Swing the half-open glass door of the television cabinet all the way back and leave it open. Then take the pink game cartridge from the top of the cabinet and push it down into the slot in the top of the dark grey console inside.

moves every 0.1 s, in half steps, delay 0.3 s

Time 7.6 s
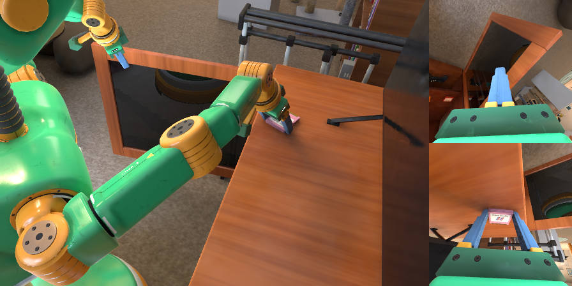C545 R545641411538583541426500568055e495593343 L441649480512588547453463580000e388584434

R481474488483486488500
R473474487475478480500
R469478482470470474500e483458494
R467480482465464472500e479458495
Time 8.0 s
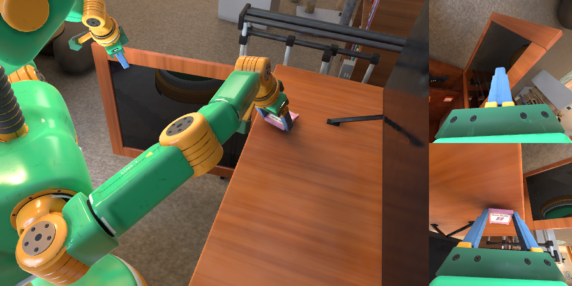C545 R543637410539583539424506564055e495591342 L442649480512588547453463580000e388584434

R467482482463462469500
R469482482461460468500
R469484482460460469500
R471484484460460469500
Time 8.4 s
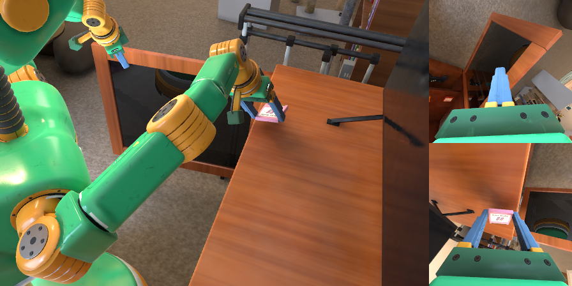C545 R537632407548583530416535541055e491582341 L441649480511588547453463580000e388584434

R471484484461462468500
R472488485461462468500
R471492486460462469500e483486500
R472496488460460469500e493492498
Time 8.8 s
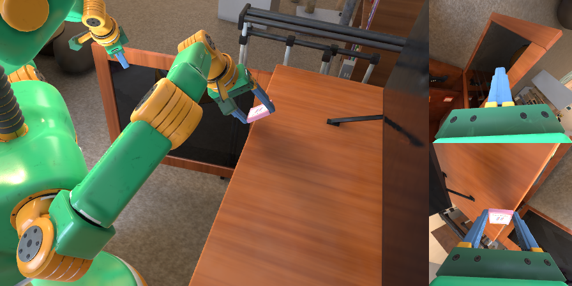C545 R531628404560577522421561502055e487576341 L442649480511588547453463580000e388584434

R473496489461460468500e490490498
R472500491461462468500
R472502491461462468500e486492502
R472508491463462469500e494498503
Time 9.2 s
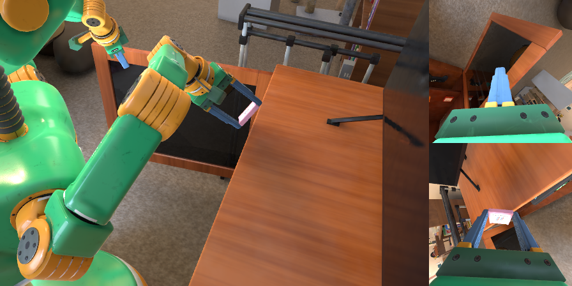C545 R525626401571567520443572461055e483572341 L441649480511588547453463580000e388584434

R475514491463462469500e498504504
R478524494460462469500e510516510
R479534495461462471500e514524515
R480542497463464469500e517532517
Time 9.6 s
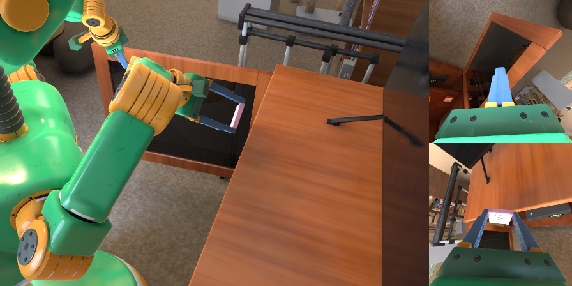C545 R518626400580555524477566429055e480570341 L441649480512588547453463580000e388584434

R480548497463462469500e519542520
R482554498463462469500e524550519
R484558498463462469500e525558518
R487562501465464472500e518554516
